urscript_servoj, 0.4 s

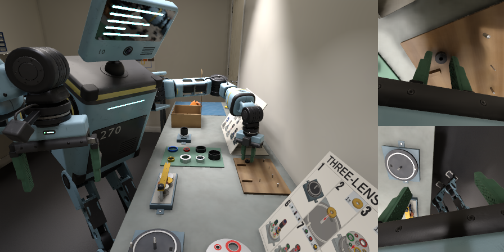R joints 145 68 -95 110 -71 107 -99, 420 -369 269, 0 0 -100, -60 -80 0, 110. L joints 122 58 -110 95 92 -75 126, 517 368 33, 0 0 -100, 100 0 0, 31. Torso joints 422. Base. Camera 836 -526 514, -56 76 -34, 81 59 1
servoj([2.5264, 1.1929, -1.6624, 1.9194, -1.2471, 1.8681, -1.7263]) # right
rq_move(0) # right
servoj([2.1236, 1.0146, -1.9226, 1.6654, 1.6057, -1.3119, 2.2068]) # left
rq_move(183) # left
set_torso([0.422])
set_base([0.000, 0.000, 0.0000])

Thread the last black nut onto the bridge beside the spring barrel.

servoj([2.1074, 1.0111, -1.9240, 1.6600, 1.5974, -1.2962, 2.2070]) # left
set_base([0.000, 0.000, 0.0001])
